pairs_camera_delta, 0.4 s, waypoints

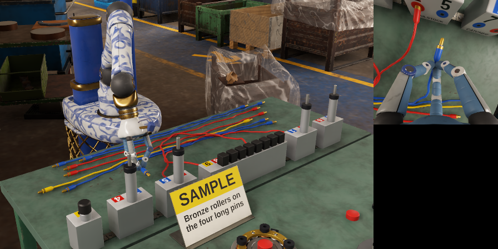R -148 125 1391, 19 98 10, -93 21 -29, 0, tips 0 -11 147, 6 4 148, -3 4 143. Base. Camera 764, -1 -91 -40

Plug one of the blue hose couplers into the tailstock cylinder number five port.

position x=+22 y=+37 z=-12 rotation rx=-0.2 ry=-4.5 rz=-2.7 grip=+51 thumb thumb_x=+0 thumb_y=+38 thumb_z=-30 index index_x=-42 index_y=-24 index_z=-51 middle middle_x=+33 middle_y=-22 middle_z=-39 | base forward=+0 left=+0 turn_left=+0.0
